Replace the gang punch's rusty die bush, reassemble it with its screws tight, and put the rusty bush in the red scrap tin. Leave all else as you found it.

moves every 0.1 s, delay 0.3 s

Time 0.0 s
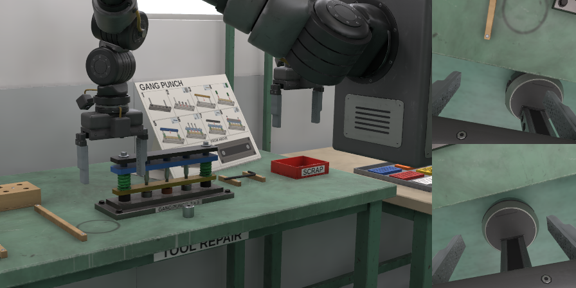C511 R546560611500600500581500558110e596450619 L451578551500600500581500559110e457469503

hold
R500497500 L500497500
R500491500e500491500 L500491500e500491500
R500483500e500483500 L500483500e500483500
R501475500e501476500 L501475500e500476500
R501472499e502474499 L501472499e501474498
R501473499e502474499 L501472500e501474499
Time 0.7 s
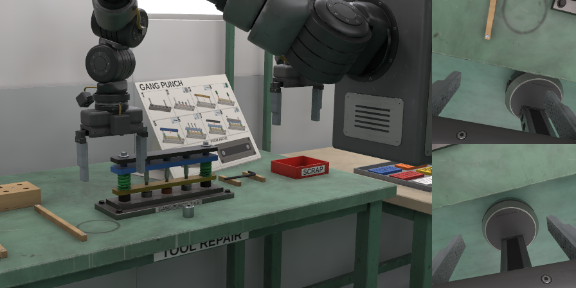C511 R546556611500600500581500558110e597447619 L450575551500600500581500559110e457465503

R500475500e500476499 L500475500e500476500
R500478500e499478500 L500478500e500478501
R499478501e500478500 L500478500e500477500
R500480500e499479500 L500480500e500479500
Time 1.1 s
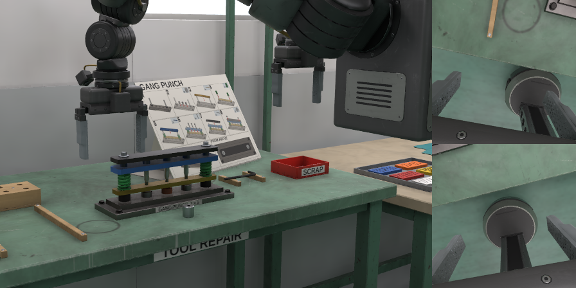C511 R546546611500600500581500558110e597437619 L451564551500600500581500559110e457455502

R500483500e498481502 L500483500e498482502
Re497489502 Le498490502
hold
hold
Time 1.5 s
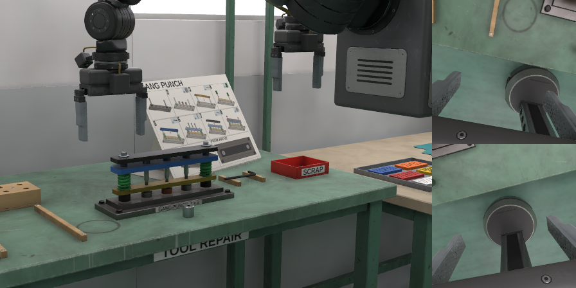C511 R546538611500600500581500558110e597428619 L450556551500600500581500559110e457447502

hold
hold
hold
B503500502
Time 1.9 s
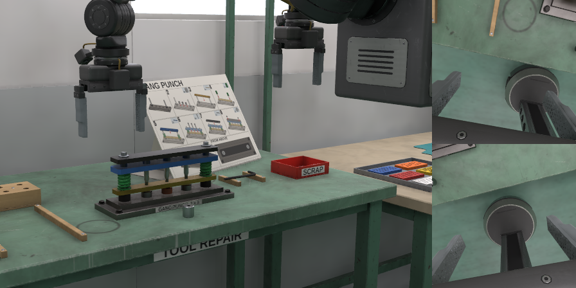C511 R546538611500600500581500558110e596428619 L450556551500600500581500559110e457446503

B512500510
B525500521
L497502501 B538501532
B549502541
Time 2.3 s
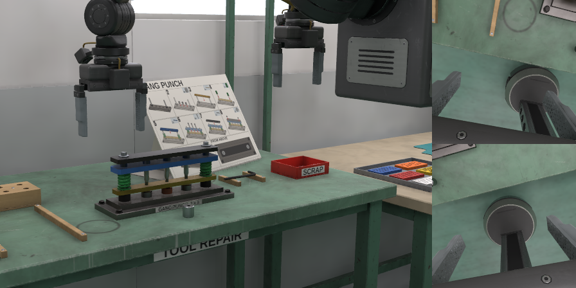C511 R545537611500600500581500559110e594428621 L450555550500600500580500560110e456446503

R495502502 B558502547
B563503549
B565503552
B563503552
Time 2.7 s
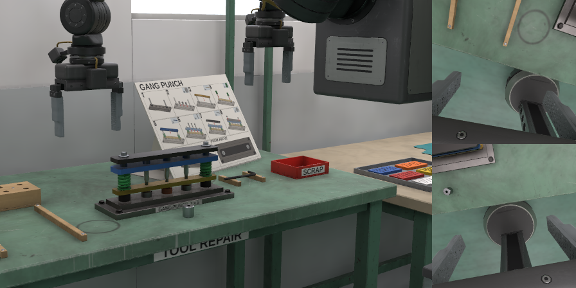C511 R522537620500600500574500568110e571428633 L434556548500600500573500568110e446446501

B558503547
B551502541
B540501532
B527501521
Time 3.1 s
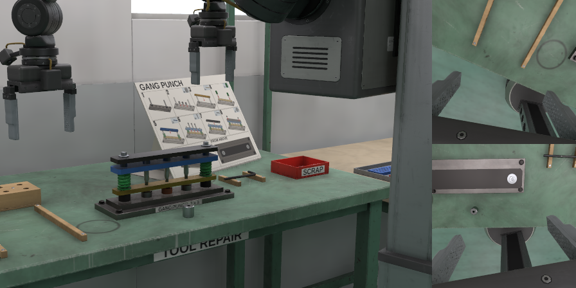C511 R491538626500600500563500578110e537428647 L414556543500600500563500578110e433446498

R505498499 B513501511
R507497499 L506496499
hold
hold
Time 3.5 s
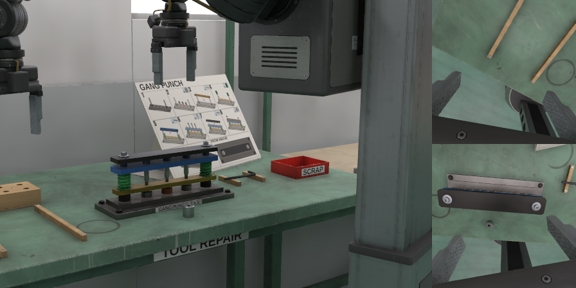C511 R474538628501600500558500582110e520428652 L404556540501600500557500582110e426446496

hold
L497502501
hold
hold
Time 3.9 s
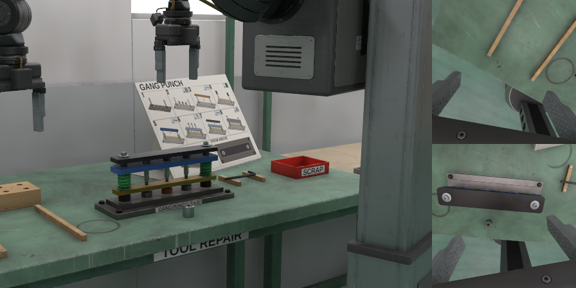C511 R477537628500600500558500582110e521427652 L406555540500600500557500582110e426446496

hold
hold
hold
B500500500
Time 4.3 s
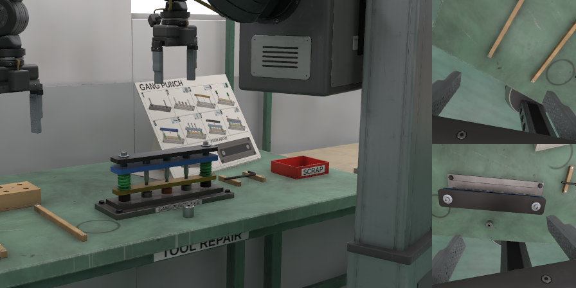C511 R476537628500600500558500582110e521427652 L405556540500600500557500582110e426446496

hold
L499498498
L498495495
L495493492501499501500
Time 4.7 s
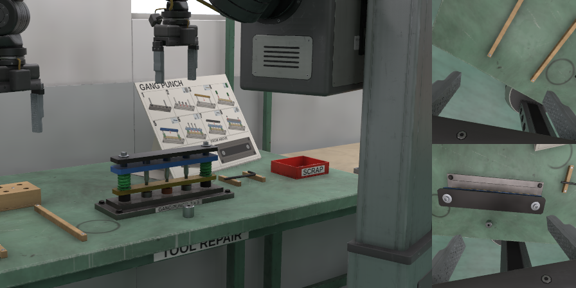C511 R476537628500600500558500582110e521427652 L405556540500600500557500582110e426446496

L493492490501499502500e505494489
L491490487502499502500e507492487
L490487484502499502500e509490484
L489486481502499502500e510491479
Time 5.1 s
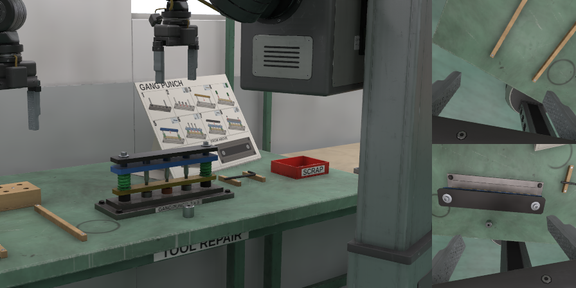C511 R476537628500600500558500582110e521427652 L403553537499600501557500582110e428445493

L489484479503499503500e511491477
L489484476503499503500e513491474
L489483474504499503500e515492472
L490483472504499503500e517494469
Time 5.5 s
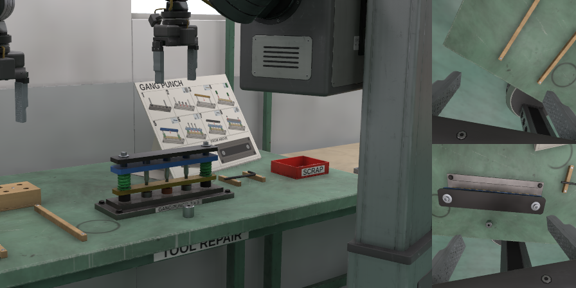C511 R476537628500600500558500582110e521427652 L399548530496600504556499583110e431441486

L491483472505499503500e518495468
L493485471506499502500e519497466
L495487472507499502500e520500465
L497489472508500502500e521504464
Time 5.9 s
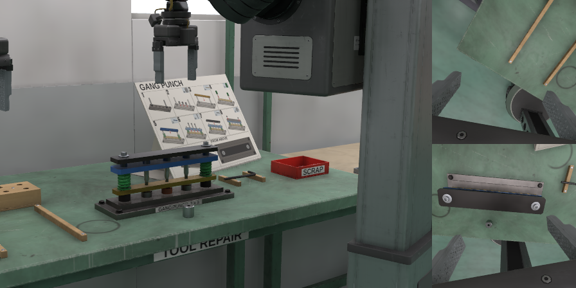C511 R476537628500600500558500582110e521428652 L395541519492599510555496584110e438439473

L499492474509501502500e521507463
L501494477510502502500e521511463
L503497480510502502500e521515464
L504501484511503502500e520520466
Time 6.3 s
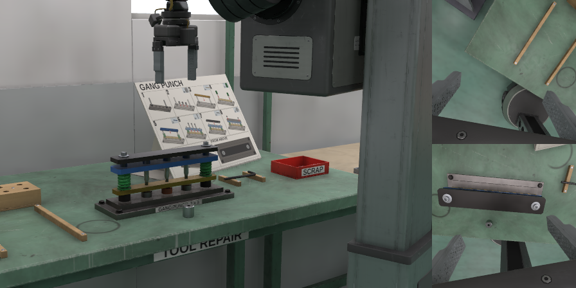C511 R476537628500600500558500582110e521428652 L394537509489597521555488583110e446440459

L505503489512504503500e518524468
L506506495513506503500e516527470
L508508501513507503500e513531473
L508510507514508503500e510534477
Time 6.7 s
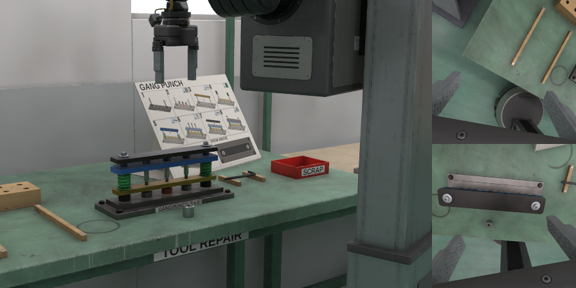C511 R476537628500600500558500582110e521428652 L395537502487592537559478578110e454447445

L508511513514509503500e507537480
L507513520514511503500e502540485
L508515526514512503500e496543492
L509518533514514503500e491546497
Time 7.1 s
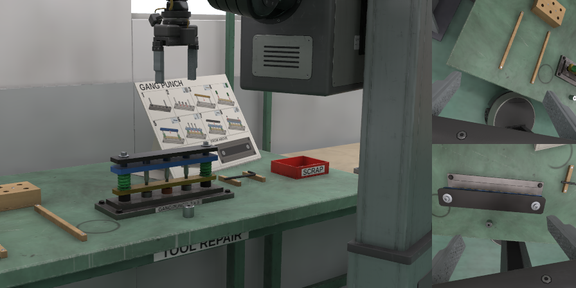C511 R476537628500600500558500582110e521427652 L398540504488583555568466565110e459461435

L509520539513515503500e485547504
L511523547512517502500e478548512
L514524553510518502500e473547520
L515523557508520503500e469544527
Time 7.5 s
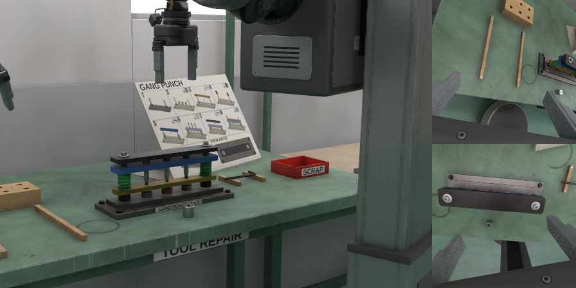C511 R476537628500600500558500582110e521427652 L401547516497571571580459545110e456478434

L517519561507522504500e465536535
L518513564506524505500e464524542
L520509562504524506500e463516546
L519504557502524507500e465508549
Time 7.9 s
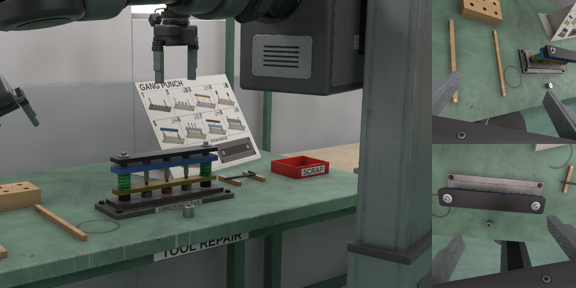C511 R476537628500600500558500582110e521427652 L407556538515562577590459516110e444495444

L519500553501524509500e466500551
L518496549500524510500e470493552
L516494543499524511500e472487553
L513493538498523511500e477481552
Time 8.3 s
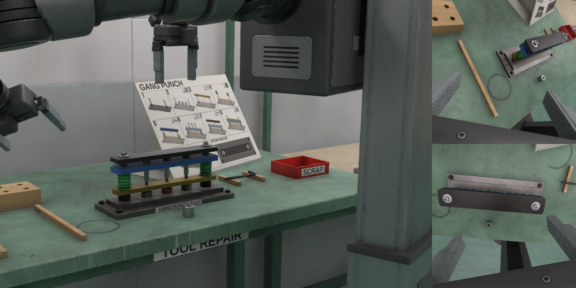C511 R476537628500600500558500582110e521427652 L414558561534561572593467483110e430499463

L510491532498521512500e482476547
L508489527497520513500e485471545
L505488522496519513500e490470544
L502488517496517513500e493469539
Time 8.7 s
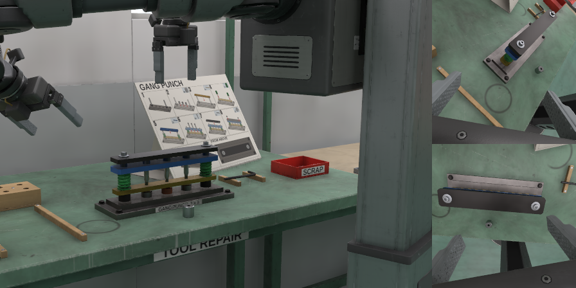C511 R476538628500600500558500582110e521428652 L419556577545568558587480455110e421493482

L499488514495516512500e495469537
L497487511495514512500e499467534
L496488508495512511500e501471529
L495486506496511510500e502473523
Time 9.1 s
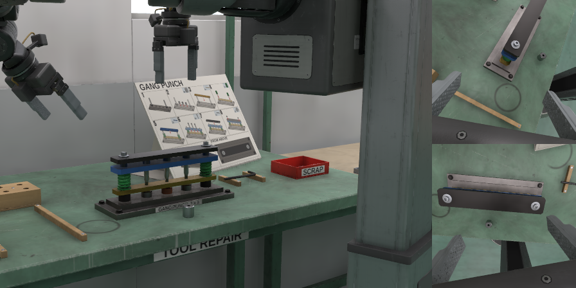C511 R476537628500600500558500582110e521427652 L420551584545579543576492436110e417480498

L495488504496509509500e503476521
L495489503496508508500e504478519
L494490502497506507500e505479516
L495491502497505506500e504484512
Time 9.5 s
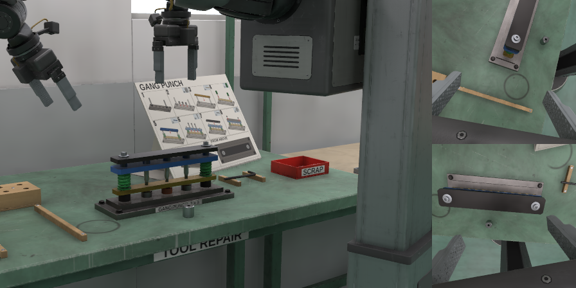C511 R476537628500600500558500582110e521427652 L418546587539587531566498425110e418470508

L497494501498503505500e503489509
L498496501499502503500
L499498500
hold
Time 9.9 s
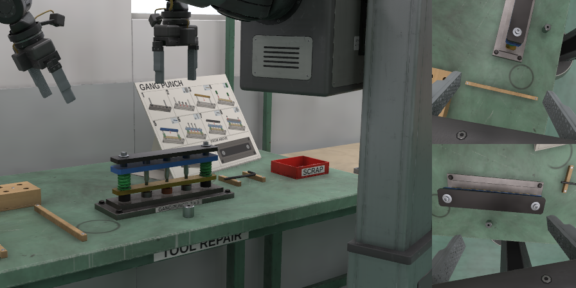C511 R476537628500600500558500582110e521427652 L416543588533591525561500420110e419463513

hold
hold
hold
R505502504500513500496
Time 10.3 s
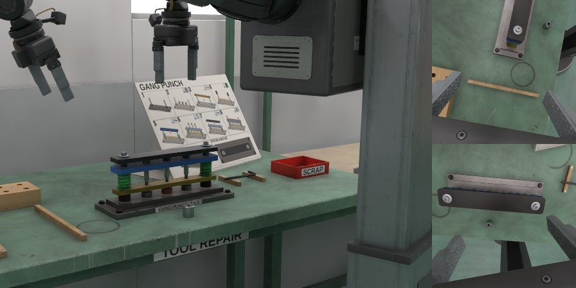C511 R476537628500600500558500582110e521427652 L416542588533591525560500420110e419462514

R510505508500528500488
R515508512500545500500e505513528
R518510516500554500492e507517534
R520511518500560500500e509516532
R521511518500562500492e511513528
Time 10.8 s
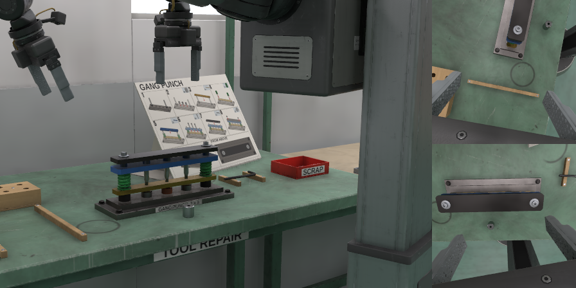C511 R478539630500600500576500565098e522430657 L416542587533591525560500420110e419462514

R521510517500563500500e512511525
R521510516500563500493e512510523
R521511517501562500500
R521511517500562500492
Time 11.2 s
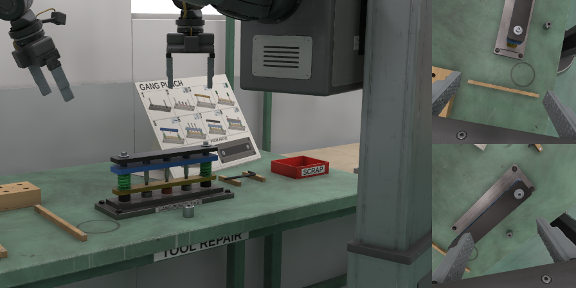C511 R486543637500600500599500490083e526435669 L416542588533591525560500420110e419462514

R521511517500562500500e513511521
R521511517500562500493e514509519
R521511517500562500500e515514521
R521511516500562500492e517521527
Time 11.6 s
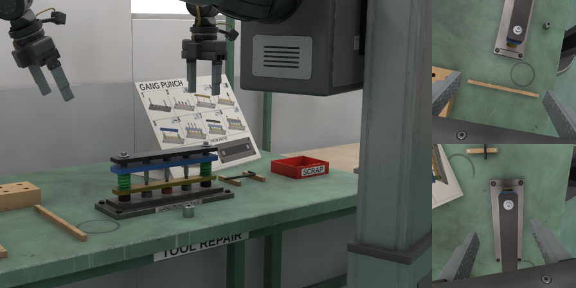C511 R494547643500600500558500419068e531440678 L416542587533591525560500420110e419462514

R521510517500563500500
R520510517500562499497
R520511517500562499500
R520511516500561500500e520518520
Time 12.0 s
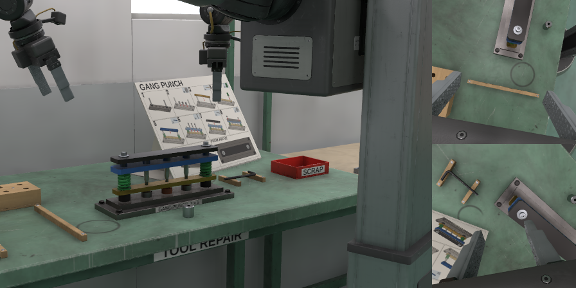C511 R502551650500600500477500403053e538446688 L416542587533591525560500420110e419462514

R521511517501562500500e522519520
R521511516500561500500e522516517
R520512517500560500500
R519513516501557501500e521521517
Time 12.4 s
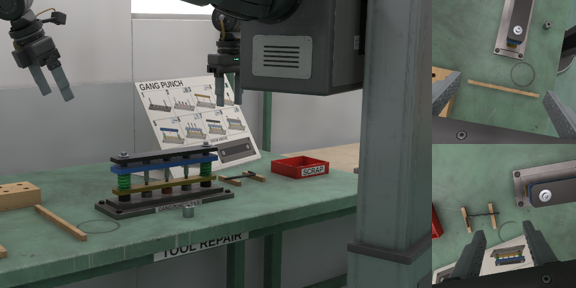C511 R510556656500600500412500452050e546453696 L416542588533591525560500420110e419462514

R517516515502552502500e518525515
R516520515504547504494
R514526514506539506500
R512532514508534508483
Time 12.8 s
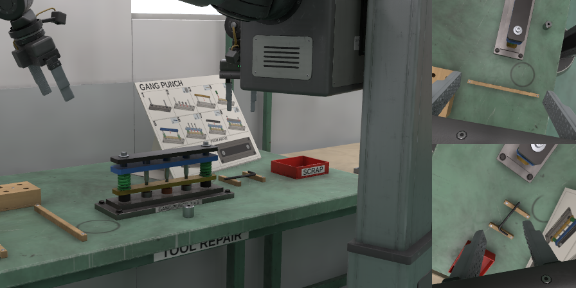C511 R518561663499600501405499531050e554461702 L416542588533591525560500420110e419462514

R510544514512526512500
R508554515516519515496
R506556514518511515500
R503551512518505514500
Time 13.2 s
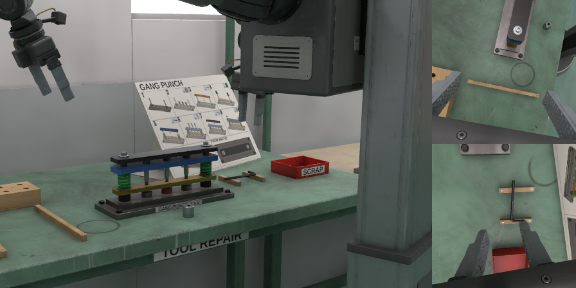C511 R523572669493599511434487574033e554472705 L416542588533591525560500420110e419462514

R502541508516502511500
R501528504511500508500
R500514502506500504500
hold
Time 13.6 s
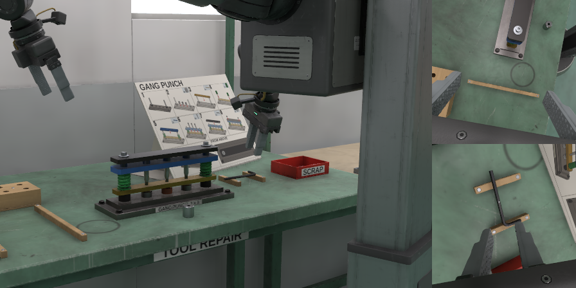C511 R525593674477591535450458576030e540496699 L416542588533591525560500420110e419462514

hold
hold
hold
R497507502500500500489
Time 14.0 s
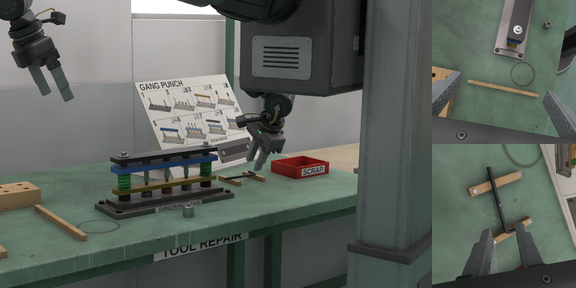C511 R526598675473587542453450573030e535501695 L416542588533591525560500420110e419462514

R495513504500500500488
R495517507e529516513
R495517508500499500500e535518514
R495516507e534518513
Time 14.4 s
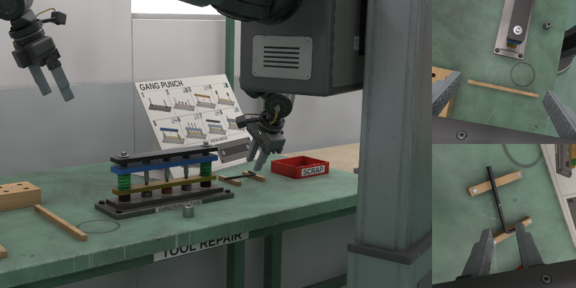C511 R525600676473587542453450573030e538503697 L416542587533591525560500420110e419462514

R496513506e528514509
R498507503
R499502501
hold
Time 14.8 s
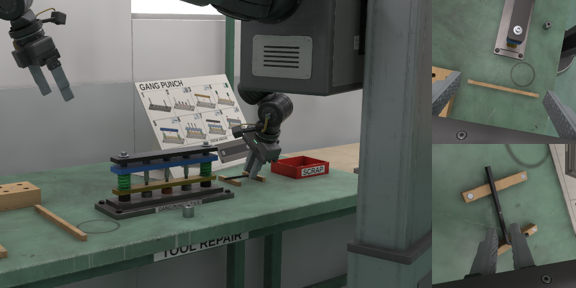C511 R523607679473587542452450572018e549509701 L416542588533591525560500420110e419462514

hold
hold
R501500500500500501482
hold
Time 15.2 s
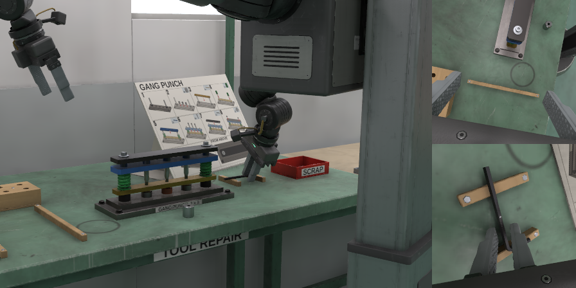C511 R522608679473587542452450572018e551510702 L416542588533591525560500420110e419462514

hold
hold
hold
hold
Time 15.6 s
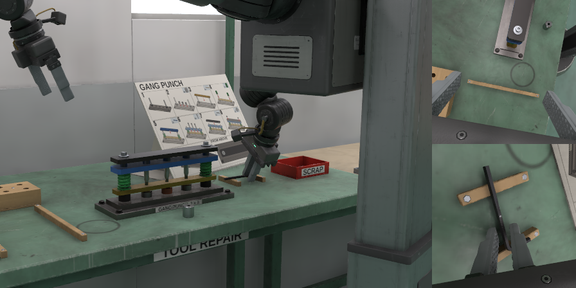C511 R522608679472586542453450572006e552510702 L416542588533591525560500420110e419462514

R499494500
R499485500e498494501
R497475496496503501500e503489504
R494470490489508503500e513481509
R486464481478516507500e527472513
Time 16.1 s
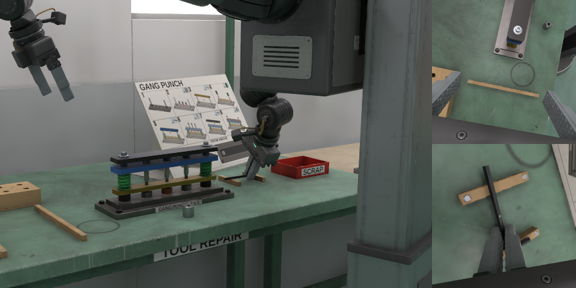C511 R522606679472586542453450572005e551509702 L416542588533591525560500420110e419462514

R478458471466525511500
R472451463458531514500
R467445459453533515500
R465444457451534516500
